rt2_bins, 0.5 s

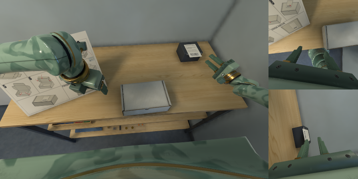R 546 -451 945, 93 37 -4, 3 2 100, 30. L 356 122 1032, 18 -6 -98, -33 -94 0, 75. Base. Camera 117 -6 1407, 51 -4 -86, -8 -100 0

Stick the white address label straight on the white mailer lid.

0 129 125 128 127 125 128 185 128 128 128 128 128 128 82 128 128 128
